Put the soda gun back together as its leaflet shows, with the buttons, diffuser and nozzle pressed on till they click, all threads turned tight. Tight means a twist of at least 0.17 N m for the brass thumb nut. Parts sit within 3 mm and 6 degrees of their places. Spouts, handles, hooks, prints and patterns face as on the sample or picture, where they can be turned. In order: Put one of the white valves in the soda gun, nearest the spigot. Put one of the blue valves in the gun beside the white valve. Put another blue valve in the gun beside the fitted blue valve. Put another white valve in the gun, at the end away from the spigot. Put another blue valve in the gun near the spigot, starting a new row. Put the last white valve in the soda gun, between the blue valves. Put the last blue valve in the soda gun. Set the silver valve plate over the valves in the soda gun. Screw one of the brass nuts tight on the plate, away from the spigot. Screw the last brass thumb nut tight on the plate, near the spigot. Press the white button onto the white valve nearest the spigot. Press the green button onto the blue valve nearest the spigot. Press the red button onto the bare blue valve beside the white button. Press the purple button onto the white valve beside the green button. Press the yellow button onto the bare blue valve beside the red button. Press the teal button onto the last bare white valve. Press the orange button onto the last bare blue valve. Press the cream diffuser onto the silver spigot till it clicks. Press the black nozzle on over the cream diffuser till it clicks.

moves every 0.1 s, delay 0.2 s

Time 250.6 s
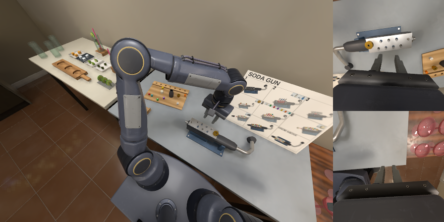C554 R628612238500600500584500445020e569537188 L552619326500600500421500562035e477539320 E533554

L486506529500466500500
L486506529500466500500
L486506529501465500500
L486506528501466500500
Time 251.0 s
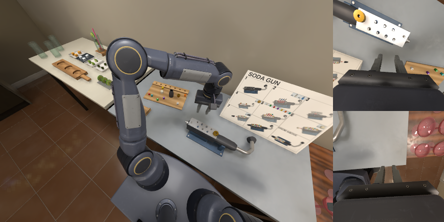C554 R628612238500600500584500445020e569537188 L546622339500600499401500513035e474539320 E533554

L486507529500465500500
L486508529500465500500
L486508529500466500500
L486507529500466500500
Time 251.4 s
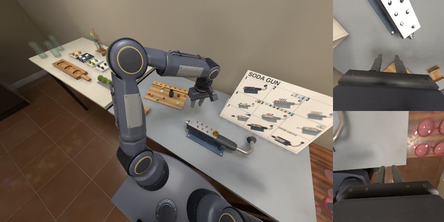C554 R628612238500600500584500445020e569537188 L541625352500600500408500462035e474540322 E533554

L486507528500466500500
L486507528501466500500
L486507529501465501500
L486507529500466500500
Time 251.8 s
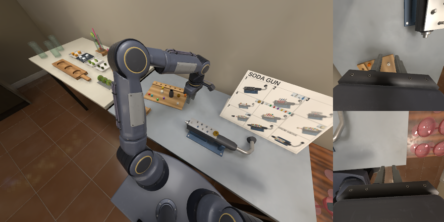C554 R628612238500600500584500445020e569538188 L535629365500600500439500421035e475541324 E533554

L486507529500466500500
L485507530500465500500
L486508530500466500500
L486512530501467500500
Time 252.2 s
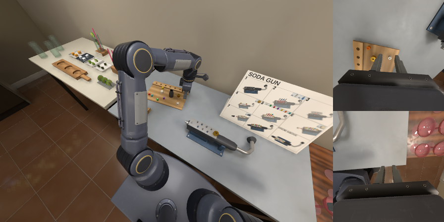C554 R628612238500600500584500445020e569538188 L529632378500600499488499401035e477544328 E533554

L486517529501470500500
L489521523500479500500
L493522515500488500500
L495518508
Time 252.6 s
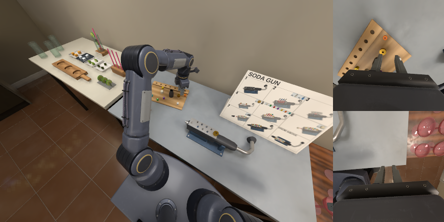C554 R627612238500600500584500445020e569538188 L524639391500600499530499405035e481549333 E533554

L497511504
L498505501
hold
hold
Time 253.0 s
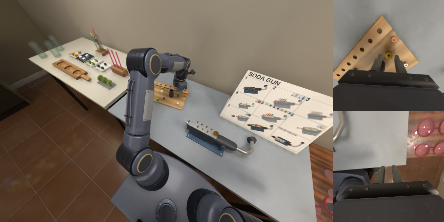C554 R627612238500600500584500445020e569538188 L523645393500600500534500406035e482552336 E533554

hold
hold
hold
L500499499
hold
L500499499
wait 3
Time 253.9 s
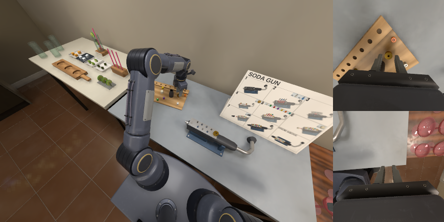C554 R627612238500600500584500445020e569538188 L523645393500600500534500406035e482552336 E533554

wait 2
L499504499
L499509499
L499510499
L499507499
L499503499
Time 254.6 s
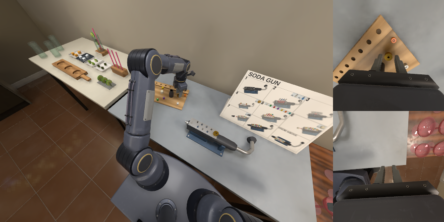C554 R627612238500600500584500445020e569538188 L523648393500600500534500406035e482553337 E533554

hold
hold
L500499500500499500465
hold
hold
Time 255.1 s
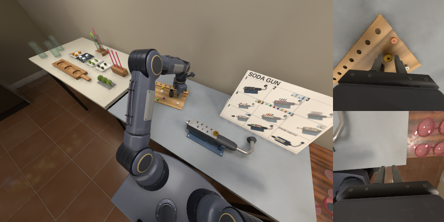C554 R627612238500600500584500445020e569538188 L523649393500600500534500406035e483553337 E533554

hold
hold
hold
L499498499
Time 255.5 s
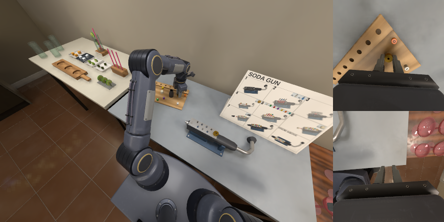C554 R627612238500600500584500445020e569538188 L523649393500600500535500406022e483553337 E533554

L499492499
L499484499500497500500
L500475497500486500500
L500470494500474500500
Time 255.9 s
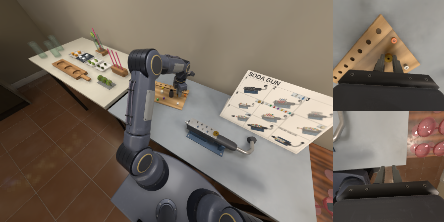C554 R627612238500600500584500445020e569538188 L523646393500600500536500407022e482552336 E533554

L500469492500468500500
L501471490500466500500
L502476487500466500500
L502481483500466500500e504487481
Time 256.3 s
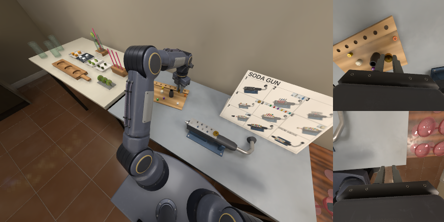C554 R627612238500600500584500445020e569538188 L523633390500600500573500432022e482546330 E533554

L502484479500465500500
L503488475500465500500
L504491473500465500500
L504492471500465500500
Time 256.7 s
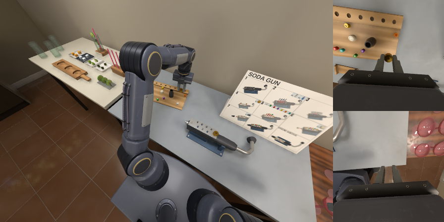C554 R627612238500600500584500445020e569538188 L525626381500600500597500478022e483540321 E533554

L504492470500465500500
L504492471500466500500
L504493471499466500500
L504493471499466500500
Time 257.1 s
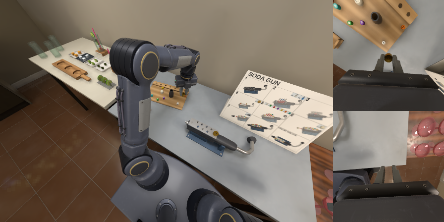C554 R627612238500600500584500445020e569538188 L527623369500600501595500530022e481536312 E533554

L504492470500465500500
L504492470500465500500
L503493470500464500500
L503493471500465500500
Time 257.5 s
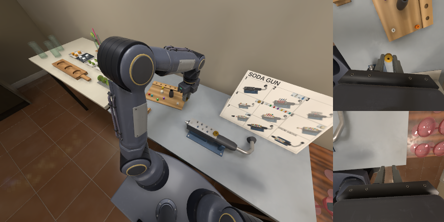C554 R628612238500600500584500445020e569537188 L529620356500600500568500573022e478532303 E533554

L504493470500465500500
L504493470500465500500
L504492470500465500500
L504493470500465500500
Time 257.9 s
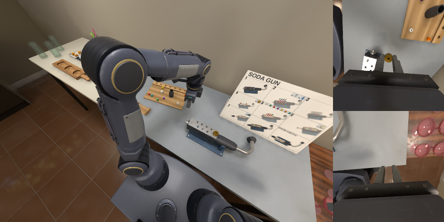C554 R628612238500600500584500445020e569537189 L531618343500600500522500598022e475530296 E533554

L504494471499466500500
L504497472499467500500
L503505475500472500500e502498484
L502513480500479500500e514499474
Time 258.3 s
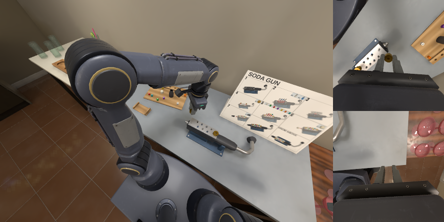C554 R628612238500600500584500445020e569537189 L533615331500600500471500596022e472529291 E533554

L501514487500487500500e517500477
L500510495500495500500e510500489
L499505499
hold
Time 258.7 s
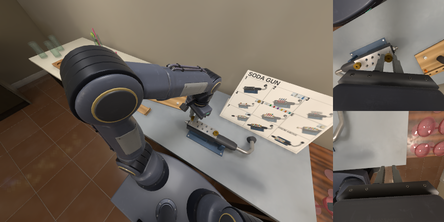C554 R628612238500600500584500445020e569538189 L534620325500600500451500587022e477529283 E533554

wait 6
L498500500
hold
hold
hold
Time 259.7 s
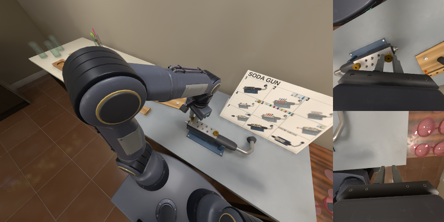C554 R628612238500600500584500445020e569538189 L534621325500600500452500588022e477529283 E533554

L499503499
L498506500e506500495
L498507500e508500493
L499506499e508501494
L499506500e508501495
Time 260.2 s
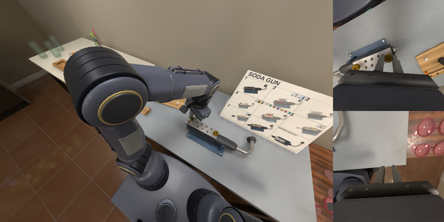C554 R628612238500600500584500445020e569537188 L534623325500600500452500587022e480529281 E533554

L499506500e508501495
hold
hold
hold
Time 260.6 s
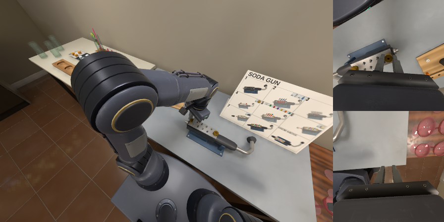C554 R628612238500600500584500445020e569538189 L534626325500600500452500588022e483529279 E533554

L499500500500511500500e502500497
L499500500500524500500
L499500500500538500500
L499500500500549499500
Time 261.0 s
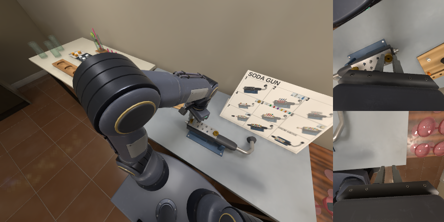C554 R628612238500600500584500445020e569538189 L534626325499600500462500593022e483529279 E533554

L499500500500553499500
L499500500500555500500
L499500500500555500500
L499500500500555500500
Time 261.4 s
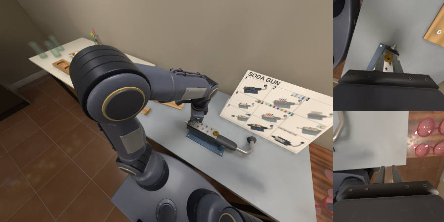C554 R628612238500600500584500445020e569538189 L534626325500600500534500594022e477529287 E533554

L499500500500555500500
L499500500499556500500
L499500500499555500500
L498500500500554500500
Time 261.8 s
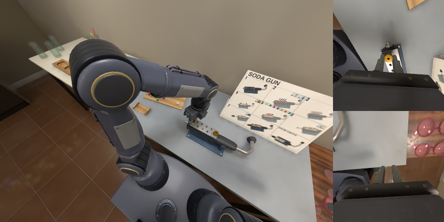C554 R628612238500600500584500445020e569538189 L534626325500600501592500538022e473529292 E533554

L498500500500554500500
L498500500500556500500
L498500500500555500500
L498500500500554500500
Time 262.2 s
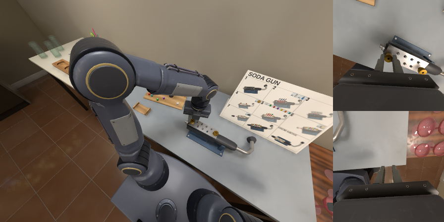C554 R628612238500600500584500445020e569538189 L534626325500600500591500458022e471530296 E533554

L498500500500554500500
L498500500500554500500
L498500500500554500500
L498500500500555500500e500501503
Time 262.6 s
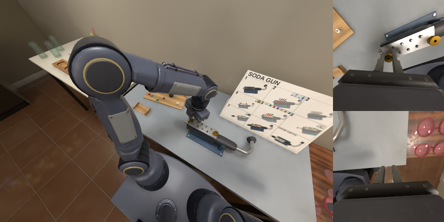C554 R628612238500600500584500445020e569537189 L534626325500600500530500405022e469531299 E533554

L498500500500556500500
L498500500500555500500
L498500500500555501500
L498500500500555501500
